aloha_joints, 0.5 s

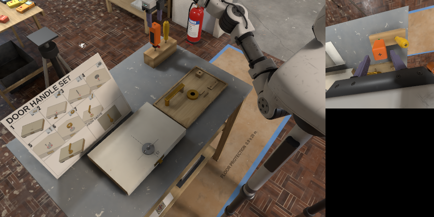R joints 23 110 -86 50 -77 105 18, 883 36 246, 1 0 -100, 18 -98 0, 58. Torso joints 608. Base. Camera 92 652 926, 45 -38 -81, -64 -77 0
[0.407, 1.919, -1.498, 0.869, -1.344, 1.839, 0.323, 0.53, 0.608, 0.000, 0.000, 0.000]

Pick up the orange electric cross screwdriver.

[0.443, 1.873, -1.508, 0.948, -1.352, 1.788, 0.368, 0.53, 0.608, 0.000, 0.000, 0.000]
